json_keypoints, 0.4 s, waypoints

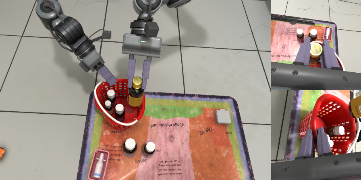R 445 52 374, 41 63 -66, 71 23 67, 13. L 538 134 522, 78 -6 -62, -7 -100 1, 25. Camera 804 115 982, -47 3 -88, -3 100 5
{"right": {"points": [395.9, -24.4, 452.3, 433.7, 47.8, 362.8, 456.8, 55.4, 384.6]}, "left": {"points": [444.8, 141.5, 597.1, 536.7, 111.8, 522.3, 539.9, 157.1, 522.0]}}

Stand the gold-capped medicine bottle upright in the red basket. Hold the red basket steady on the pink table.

{"right": {"points": [395.4, -24.1, 451.7, 434.4, 48.3, 363.1, 455.0, 55.1, 382.5]}, "left": {"points": [408.4, 121.0, 596.3, 497.1, 85.0, 521.2, 504.0, 125.4, 521.1]}}
